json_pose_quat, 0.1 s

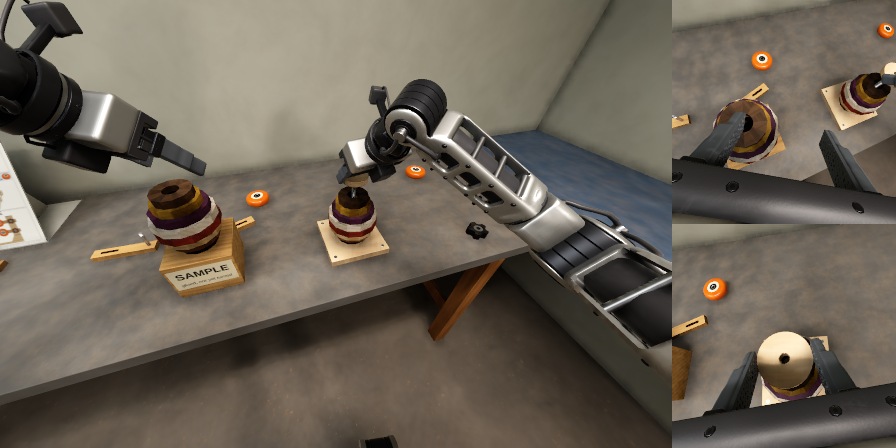R 550 -95 201, 61 22 -76, 34 -94 0, 56. L 451 196 297, 60 -23 -77, -36 -93 0, 82. Base. Head -6 43. Camera 122 -9 460, 73 -8 -68, -11 -99 0
{"right": {"position": [0.550, -0.095, 0.201], "rotation": [0.059, -0.924, -0.164, -0.341], "gripper": 0.056}, "left": {"position": [0.451, 0.196, 0.297], "rotation": [0.061, 0.924, -0.174, 0.336], "gripper": 0.082}, "base": [0.000, 0.000, 0.000], "head": [-0.105, 0.750]}

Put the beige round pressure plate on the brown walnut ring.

{"right": {"position": [0.551, -0.096, 0.191], "gripper": 0.045}}
